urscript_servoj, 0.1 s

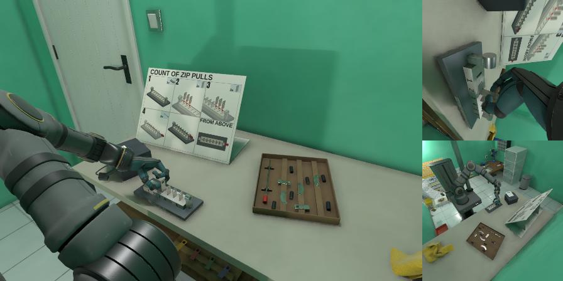R joints -99 48 -44 99 -25 63 60, 346 252 44, -2 -73 -68, 100 -1 -1, 4, tips 15 26 91, 16 49 92, 5 37 55. Torso joints 505. Base. Camera -45 -219 507, 70 53 -48, 58 -81 -5
servoj([-1.7259, 0.8448, -0.7700, 1.7321, -0.4348, 1.1045, 1.0468])
rq_move(241)
set_thumb([0.015, 0.026, 0.091])
set_index([0.016, 0.049, 0.092])
set_middle([0.005, 0.037, 0.055])
set_torso([0.505])
set_base([0.000, 0.000, 0.0000])

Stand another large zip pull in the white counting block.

servoj([-1.7193, 0.8638, -0.7598, 1.7295, -0.4280, 1.0908, 1.0564])
rq_move(255)
set_thumb([0.015, 0.030, 0.089])
set_index([0.016, 0.045, 0.090])
